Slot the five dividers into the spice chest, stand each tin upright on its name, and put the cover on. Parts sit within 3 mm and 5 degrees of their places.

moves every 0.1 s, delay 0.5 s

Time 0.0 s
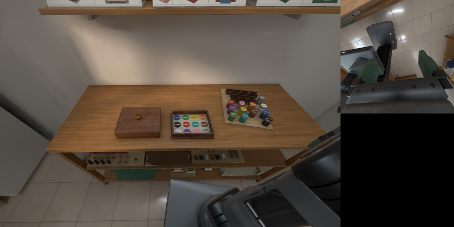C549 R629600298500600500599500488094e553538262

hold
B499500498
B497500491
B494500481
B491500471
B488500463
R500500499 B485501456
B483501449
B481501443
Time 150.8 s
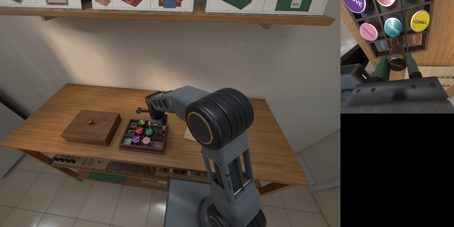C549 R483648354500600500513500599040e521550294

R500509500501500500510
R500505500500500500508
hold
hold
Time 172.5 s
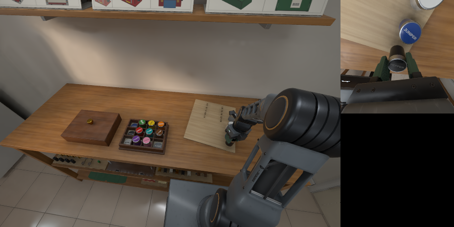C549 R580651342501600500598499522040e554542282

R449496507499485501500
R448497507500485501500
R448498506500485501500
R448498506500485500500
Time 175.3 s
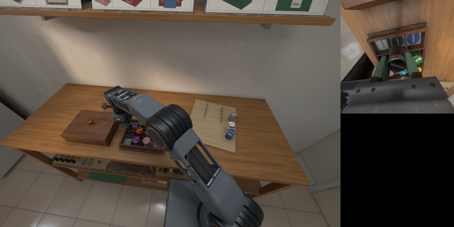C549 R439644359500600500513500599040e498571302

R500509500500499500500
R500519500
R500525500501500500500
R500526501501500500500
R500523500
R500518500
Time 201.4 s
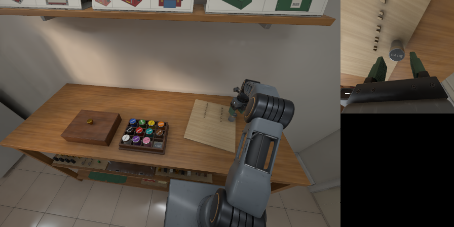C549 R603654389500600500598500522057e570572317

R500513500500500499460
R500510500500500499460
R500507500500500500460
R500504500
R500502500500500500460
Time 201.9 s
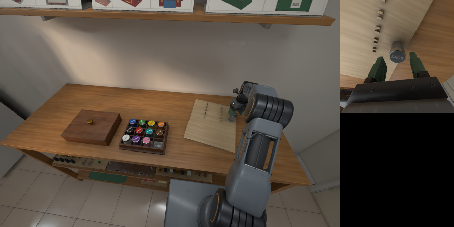C549 R603658389500600500598500522057e571573318

R500501500500500500460
hold
hold
hold
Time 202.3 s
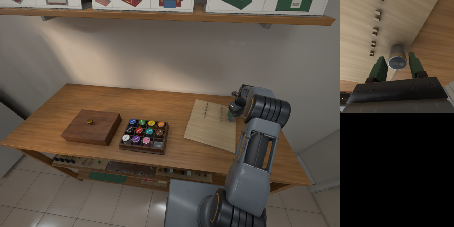C549 R603662389501600500598499522044e571575319

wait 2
R497489499
R492477497
R479471491500498500500
R466472486500496500500
R458477482500491500500
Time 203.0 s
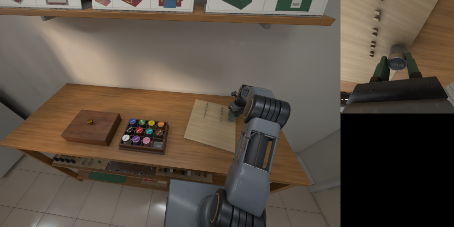C549 R603662389500600500598500522040e571575319

R453483480500486500500
R452489480499484500500
R451492480499484501500
R450493480500483501500
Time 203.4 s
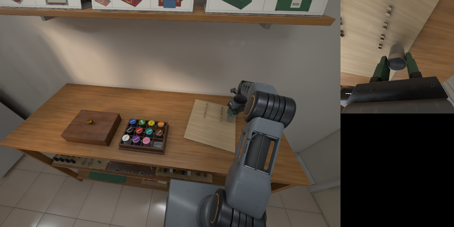C549 R594651385501600500597499525040e565565313

R450494479500483500500
R450495479499483500500
R450496480499483501500
R451496480500483501500
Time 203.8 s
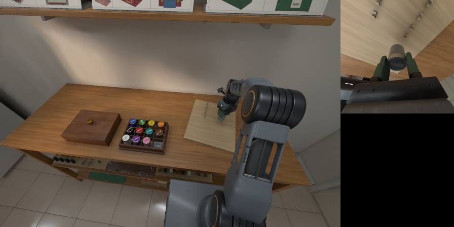C549 R573645377501600500589499546040e555554304

R450495479500483500500
R450495480500483500500
R451495480499483501500
R451495480499483501500
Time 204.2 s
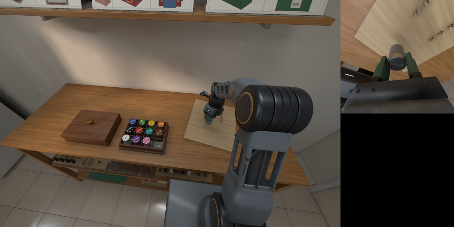C549 R548643367500600500572500570040e546547295

R451495480500483500500
R450495480500483500500
R450495481500483501500
R450495480500484501500
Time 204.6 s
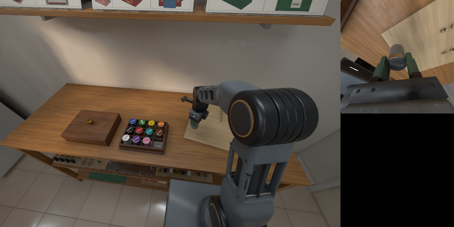C549 R529641359501600500554500584040e540544288

R450497480499485501500
R452501481499488500500
R455507483500492500500
R468513488
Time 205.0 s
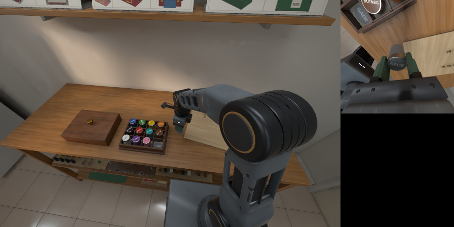C549 R504638349501600501528499596040e534543282

R482517493
R492512498
hold
hold
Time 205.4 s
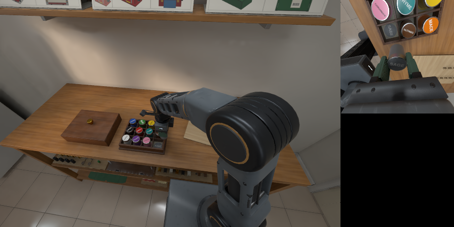C549 R486639341501600500513500599040e527543281

hold
hold
R501509501
R501518501
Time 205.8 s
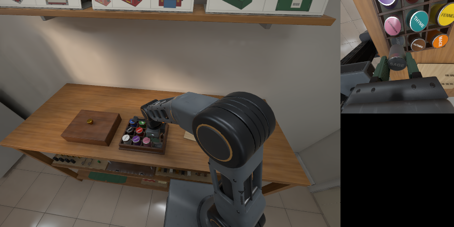C549 R481644339500600500513500599040e524545283

R500524501500499500500
R500525501
R500522501
R500517500
R500512500500500501500
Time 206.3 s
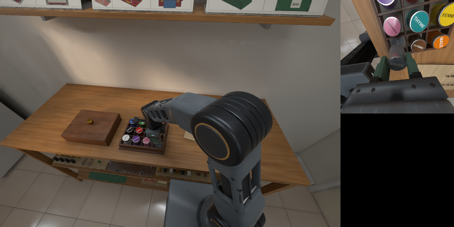C549 R481648339500600500513500599040e523546285

R500509500500500501510
R500505500500500500508
hold
hold
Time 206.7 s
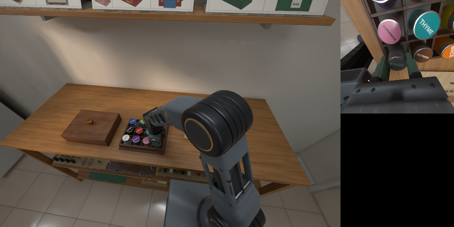C549 R481658340500600500512500599040e519549290

hold
hold
hold
hold
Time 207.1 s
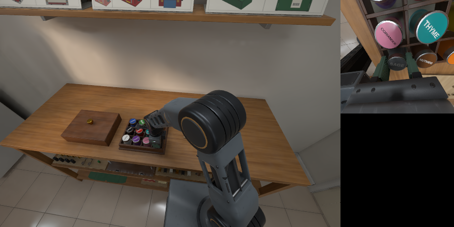C549 R481660340500600500512500599048e518550291

hold
R501489500
R501479500500499500504
R500475500500494500500
R500477500500489500500
R500479500500486500500
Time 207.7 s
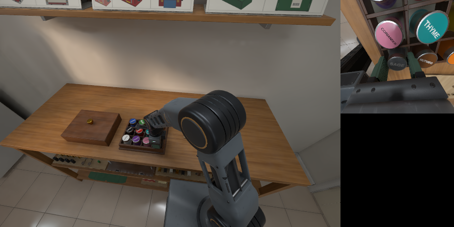C549 R481660340500600500512500599048e518550291

R501479500500484500500
R500480500499483500500
R500480500499483500500
R500480500500486500500
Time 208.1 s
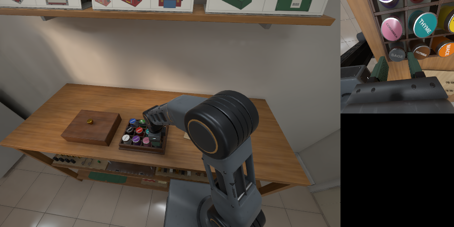C549 R481651340500600500503500600049e522547286

R500483500500489500500
R500490500500493500500
hold
hold
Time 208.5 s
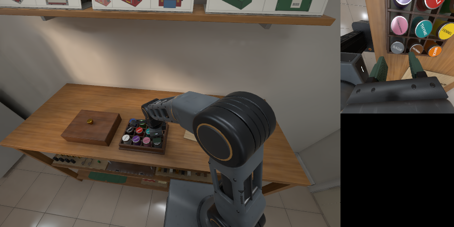C549 R482641340500600500478500598052e525544283

hold
B498500503
B494500510
B487500521
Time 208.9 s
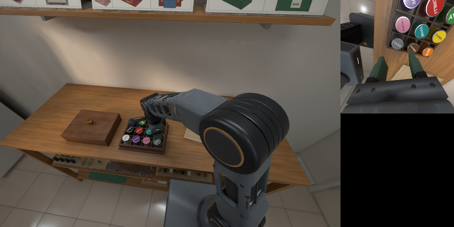C549 R481636340500600500467500595052e527543281

B479499533
B473499543
R499499498 B467498551
B462498559
B458497566
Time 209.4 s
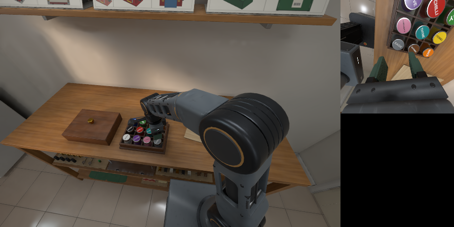C549 R481637340500600500468500595052e526543279

B455497570
R500500500 B452497573
B450497574
B449496578
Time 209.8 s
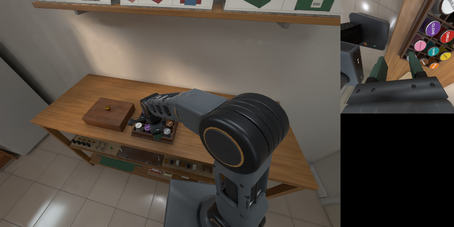C549 R481637339500600499468500595052e525543277

B451496577
B452496574
B454497568
B458497563
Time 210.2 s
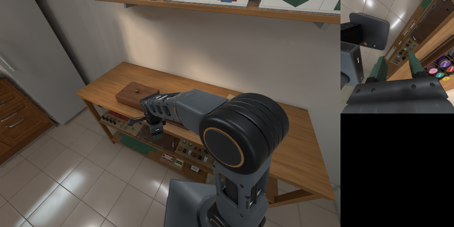C549 R481637339500600500468500595052e525543277

B463498557
B467498550
R501500500 B473498540
B480499530
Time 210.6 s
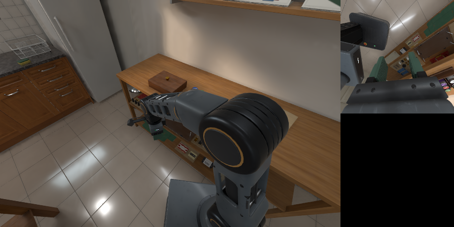C549 R481637339500600500468500595052e525543278

B487499519
R501500502 B494499510
R501500502 B503499508
B514499517
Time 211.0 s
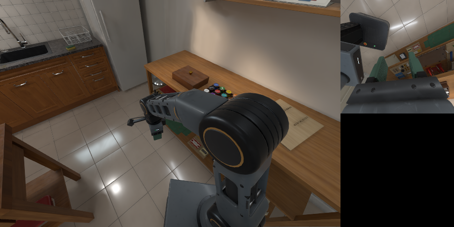C549 R481636340500600500468500595052e526543280

B526500533
B537501551
R499500499 B547502562
R499501500 B554503569
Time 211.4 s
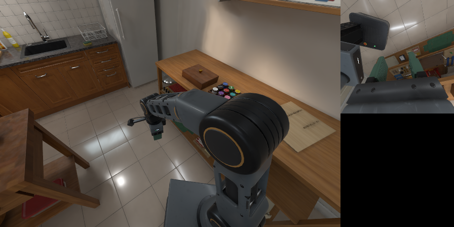C549 R481636340500600500468500595052e527543282

B559504574
B562505578
B562505576
B560505573
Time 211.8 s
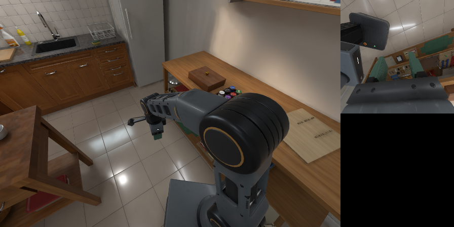C549 R481636340500600500468500595052e526543284

B555505566
B548504557
B539503544
B528502530
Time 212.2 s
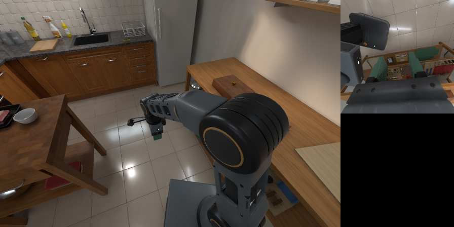C549 R481637340500600500468500595052e526543281

R501499499 B516502516
B506502503
B501501493
B502501486
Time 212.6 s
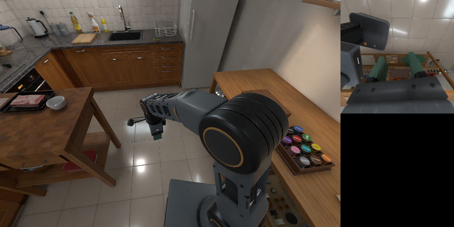C549 R481637339500600500468500595052e526543280

B504501479
R501500502 B506501470
B508501461
B510501454
